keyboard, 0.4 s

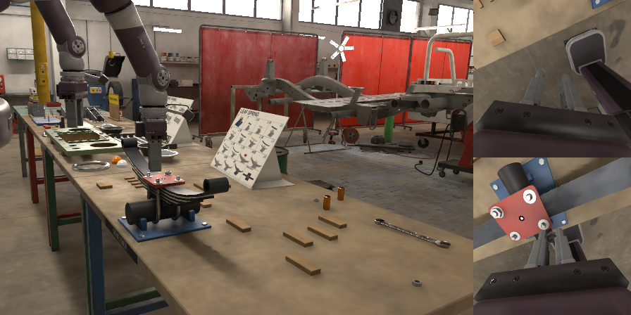R -205 241 1036, 0 100 0, 33 0 -94, 16. L -483 160 1242, -1 100 0, -3 0 -100, 32. Base. Camera 425, 0 20 98, 100 -2 0

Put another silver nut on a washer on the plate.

R> a6 f10 w11 q7 x16
